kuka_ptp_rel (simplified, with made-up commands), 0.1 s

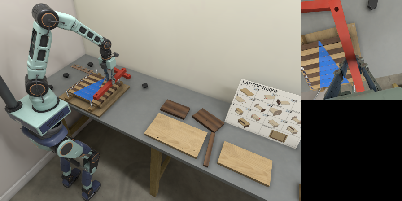R joints 34 20 13 116 -7 45 -19, 424 -164 152, 1 -1 -100, 4 -100 1, 31. Torso joints 401. Base. Camera -403 -927 991, 64 34 -68, 48 -87 2

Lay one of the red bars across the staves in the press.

PTP_REL {A1 -0.21, A2 -0.60, A3 0.09, A4 1.85, A5 0.08, A6 -1.21, A7 0.36}
GRIP(21.4)
